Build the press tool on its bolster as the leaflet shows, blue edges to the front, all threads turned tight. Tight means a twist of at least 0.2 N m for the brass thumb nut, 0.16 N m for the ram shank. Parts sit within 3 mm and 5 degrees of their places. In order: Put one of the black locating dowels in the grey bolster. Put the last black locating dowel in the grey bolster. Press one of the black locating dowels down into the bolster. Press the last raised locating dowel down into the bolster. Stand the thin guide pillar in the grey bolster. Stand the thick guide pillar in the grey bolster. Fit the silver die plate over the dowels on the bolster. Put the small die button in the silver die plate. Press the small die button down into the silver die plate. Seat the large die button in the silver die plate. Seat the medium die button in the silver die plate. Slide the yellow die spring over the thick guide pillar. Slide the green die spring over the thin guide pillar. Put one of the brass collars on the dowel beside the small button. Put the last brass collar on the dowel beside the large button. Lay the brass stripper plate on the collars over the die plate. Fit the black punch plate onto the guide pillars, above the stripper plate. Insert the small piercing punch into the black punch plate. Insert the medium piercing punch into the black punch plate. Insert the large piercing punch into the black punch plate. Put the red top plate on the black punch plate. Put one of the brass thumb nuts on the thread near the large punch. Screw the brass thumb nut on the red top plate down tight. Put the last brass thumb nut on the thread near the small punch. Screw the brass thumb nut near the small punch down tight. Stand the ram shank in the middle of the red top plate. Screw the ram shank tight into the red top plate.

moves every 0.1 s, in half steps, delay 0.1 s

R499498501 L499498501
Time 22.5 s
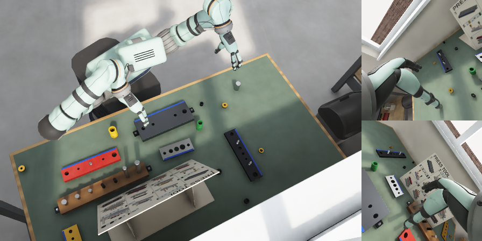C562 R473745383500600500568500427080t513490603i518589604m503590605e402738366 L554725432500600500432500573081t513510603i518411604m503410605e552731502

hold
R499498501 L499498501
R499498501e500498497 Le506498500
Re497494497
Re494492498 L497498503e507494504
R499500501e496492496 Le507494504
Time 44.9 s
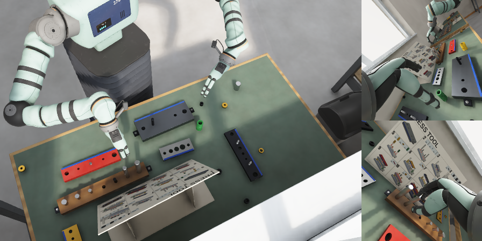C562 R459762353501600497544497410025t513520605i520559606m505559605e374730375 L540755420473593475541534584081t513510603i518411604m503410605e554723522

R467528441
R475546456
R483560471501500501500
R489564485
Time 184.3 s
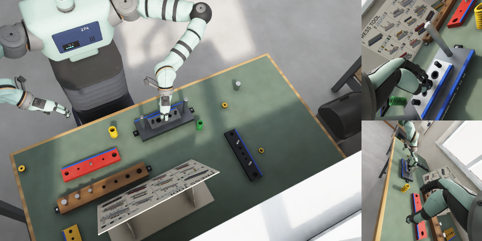C562 R398756388516599503597484483069t512498604i520580606m506581605e296710403 L496791406500600499489501599012t513475604i520451606m505449605e532727491

L500506503t500486496
L500506503
L499504501
L499502501
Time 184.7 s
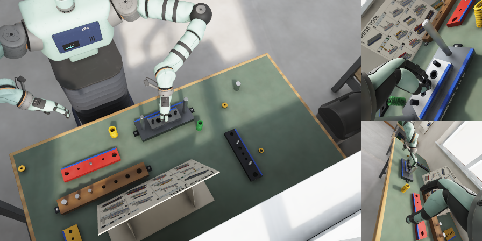C562 R398756388516599503597484483069t512498604i520580606m506581605e296710403 L496792406501600498489502599012t512475604i520452605m505449605e532728491

hold
hold
hold
hold
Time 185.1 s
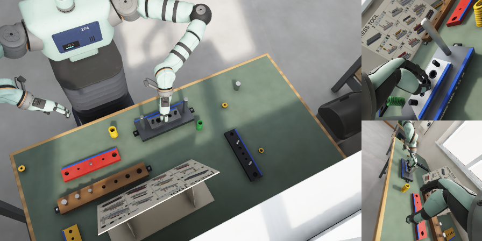C562 R398756388516599503597484483069t512498604i520580606m506581605e296710403 L496793406501600498489502599012t512475605i520452605m505449605e532728491

Lt501492498i499503499m500504498
Lt500501500i500501500m500501500
Li500499500m500499500
Lt500501500i500498500m500498500
Lt500501500i500497500m500497500
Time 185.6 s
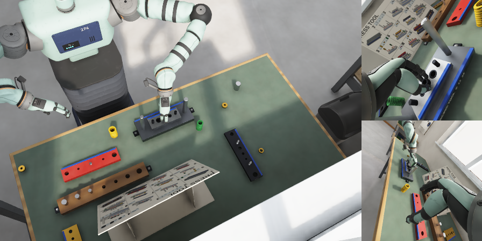C562 R398756388516599503597484483069t512498604i520580606m506581605e296710403 L496793406501600498489502599015t511477605i520451606m505449605e532728491

Lt500502500i500497500m500497500
Lt501507500i500490500m500492500
Lt501506500i500490500
Lt501504500m500494500
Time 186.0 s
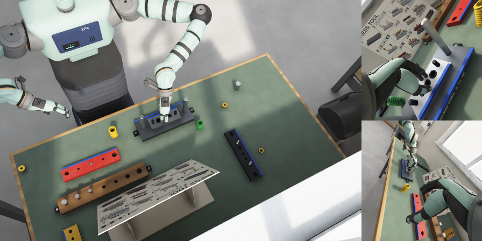C562 R398756388516599503597484483069t512498604i520580606m506581605e296710403 L496793406501600498489502599022t512480605i520446606m505444605e532728491

Lt501501500
hold
hold
L500490503
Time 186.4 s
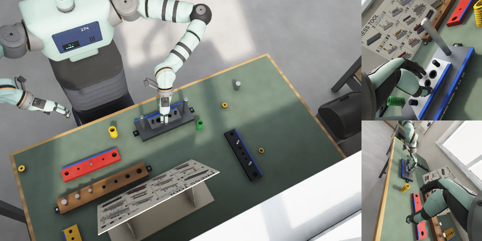C562 R398756388516599503597484483069t512498604i520580606m506581605e296710403 L496793406501600498489502599033t513484605i520439606m505438605e532728491

L500478503497500500500e499484501
L498474509
L497478521497498500500
L500486527496498502500
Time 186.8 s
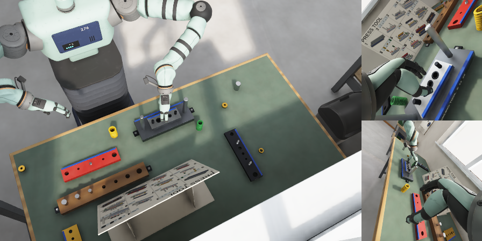C562 R398756388516599503597484483069t512498604i520580606m506581605e296710403 L496789407501600497489503599033t513484605i520438606m505438605e532725492

L499494526
L498498517
L499498507
L500502503
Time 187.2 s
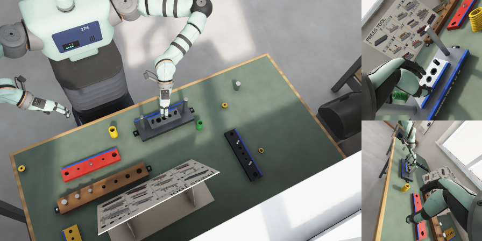C562 R398756388516599503597484483069t512498604i520580606m506581605e296710403 L496788411500600495488505599033t513484605i520438606m505438605e532724497

L499510501
L499516501
L499518504
L499518501
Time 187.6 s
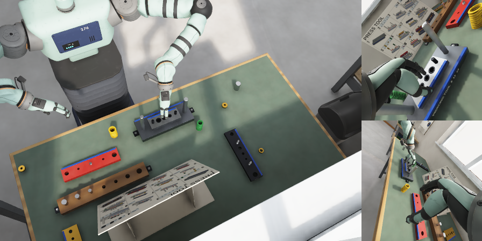C562 R398756388516599503597484483069t512498604i520580606m506581605e296710403 L496791411500600495489505599033t513484605i520438606m505438605e532725496

L499518501
L499516501
L500516503
L500520503m501500500
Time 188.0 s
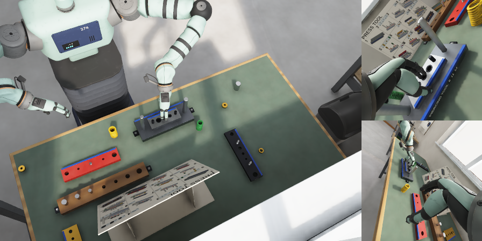C562 R397756388516599503597484483069t512498604i520580606m506581605e296710403 L496794411500600494489506599032t513484605i520439605m505439605e532728496

Li500499500
L500508503m501499501
L502490504
L502472504
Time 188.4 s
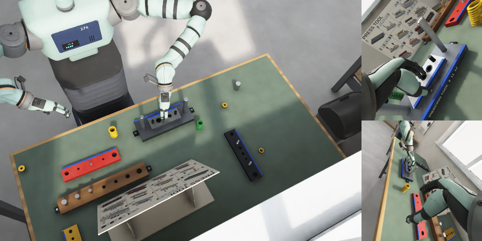C562 R398756388516599503597484483069t512498604i520580606m506581605e297710403 L496794411500600494488506599032t513484605i520439605m506439605e532728496

L500462503
L496468504
hold
hold
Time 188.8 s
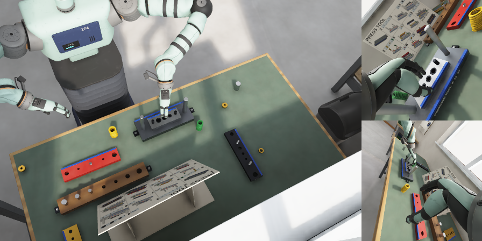C562 R398756388516599503597484483069t512498604i520580606m506581605e296710403 L496788411500600495488505599033t513484605i520438605m506438606e532724497

hold
hold
hold
hold
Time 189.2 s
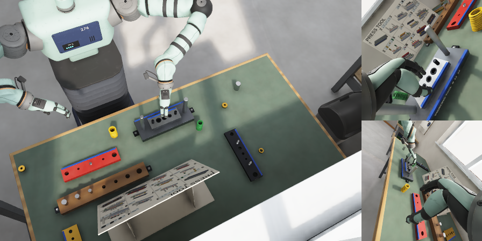C562 R398756388516599503597484483069t512498604i520580606m506581605e296710403 L496788411500600495489505599033t513484605i520438605m506438606e532724497

hold
hold
hold
L500478500500502500500t500505500i500495500m500495500
L497456500500506500500t500506500i500493500m500493500
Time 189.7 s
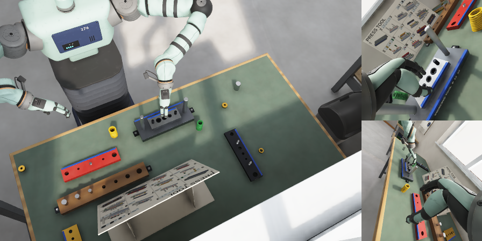C562 R398756388516599503597484483069t512498604i520580606m506581605e296710403 L496788411500600495489505599033t513484605i520438605m506438606e532724497

L484428497500512500500
L471406490500516500500
L451410480503516500500
Re503504497 L429430472503516500500t500501500e486470440
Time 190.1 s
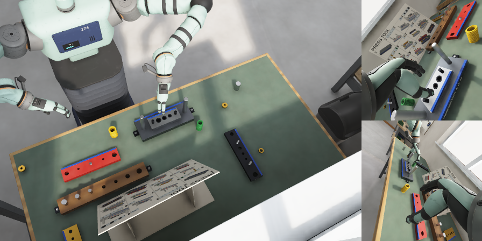C562 R398756388516599503597484483069t512498604i520580606m506581605e296710403 L493774410500600495497505600045t513489605i520432605m506431606e531717498

L410460463503518500500
L397488457503518500500
L394508457500516500500
L394520460500518500500
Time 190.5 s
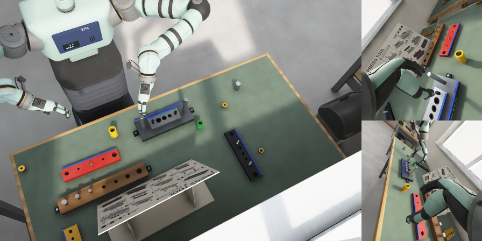C562 R398756388516599503597484483069t512498604i520580606m506581605e296710403 L474765402500600498510502600046t513490605i520431605m506431606e527714480

L398526461500518500500
L404528463500516500500
L424538471500514500500
L446548479499512501500
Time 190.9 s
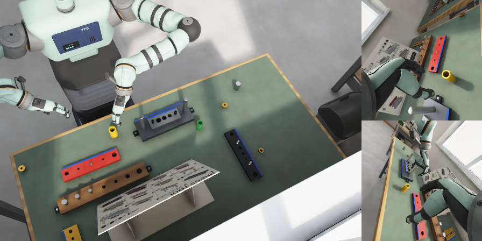C562 R398756388516599503597484483069t512498604i520580606m506581605e296710403 L451770392500600499523500597046t513490605i520431605m506431606e517718458

L470556489499510501500
L486558495500510500500
L494546500
L500530503499502501500
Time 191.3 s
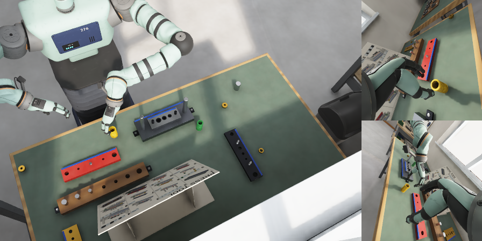C562 R397756387516599503597484483069t512498604i520580606m506581605e296710403 L443781389500600500530500595046t513490605i520431605m506431606e512727451

L500512503
L500502503
hold
hold
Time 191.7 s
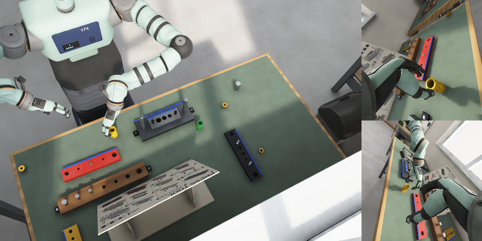C562 R397756388516599503597484483069t512498604i520580606m506581605e296710403 L442787389500600500532500595046t513490605i520431605m506431606e512730451

hold
hold
L502496504
hold
L503498503
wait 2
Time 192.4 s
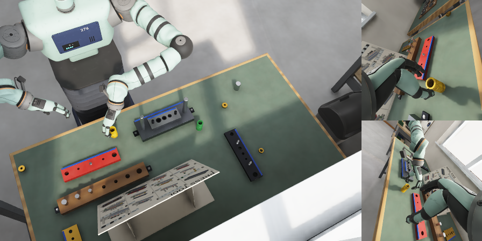C562 R398756388516599503597484483069t512498604i520580606m506581605e296710403 L443787389500600500532500595046t513490605i520431605m506431606e512730451

L500496503
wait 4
L500506503
L499514504
L499520504
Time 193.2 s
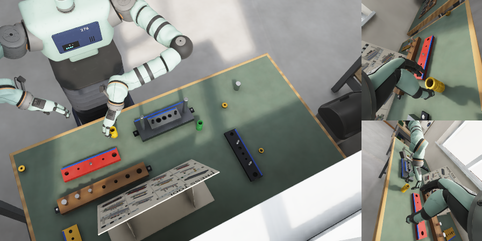C562 R398756388516599503597484483069t512498604i520580606m506581605e296710403 L443788389500600500532500595046t513490605i520431605m506431606e512731451

L500522503
L500520503
L499514501500500500500
hold
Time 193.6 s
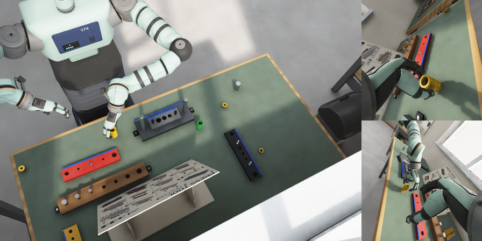C562 R398756388516599503597484483069t512498604i520580606m506581605e296710403 L442793389500600500532500595046t513490605i520431605m506431606e512735451

hold
hold
Lt500495500i500505501m500506500
Li500505501
Li500505500m500506500
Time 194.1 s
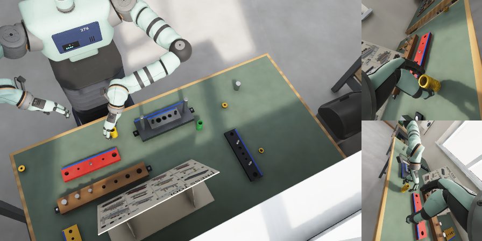C562 R398756388516599503597484483069t512498604i520580606m506581605e296710403 L442794389500600500532500595042t513488605i520433606m506434606e512735451

Lt500496500i500506500m500506500
Lt500495500i500507500m500506500
Li500506500m500506500
Lt500500499i500507500m500506500
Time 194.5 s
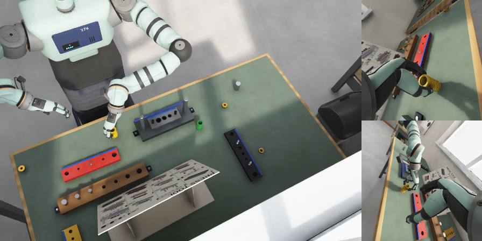C562 R398756388516599503597484483069t512498604i520580606m506581605e296710403 L442794389500600500532500595031t513484605i520440606m506440606e512735451

L500498503i500507499m500501499
Lt500494499i500503499m499502499
Lt501487498i499502498m499503498
Lt501485498i499502499m500504499
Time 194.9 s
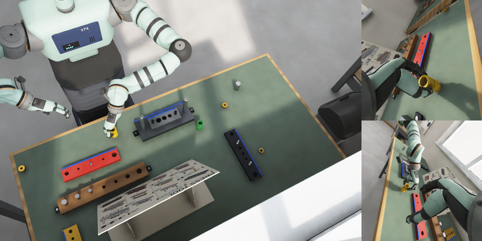C562 R398756388516599503597484483069t512498604i520580606m506581605e296710403 L442794389500600500532500595027t512484604i520445606m505444605e512735451

Lt501488498i499504499
Lt501490498m500505498
hold
hold
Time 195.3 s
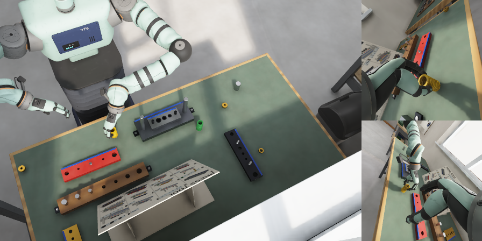C562 R398756388516599503597484483069t512498604i520580606m506581605e296710403 L442794389500600500532500595025t513481604i520443605m506443605e512735451

L502478504
L503452505
L510422506
L520398510e514424520
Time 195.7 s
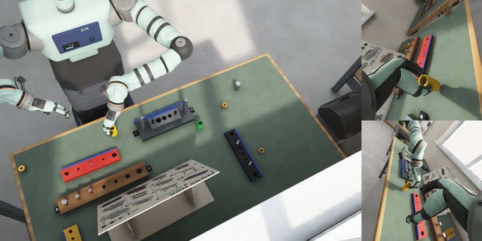C562 R398756387516599503597484483069t512498604i520580606m506581605e296710403 L443787389500600500532500595025t513481604i520444605m505443605e512732451

L541392517t500488498i499506499m500506498
R504496504 L561398525t500487497i499507498m500507498
R520490507501502499500 L579416532t501486497
R540480509500504497500 L593432537
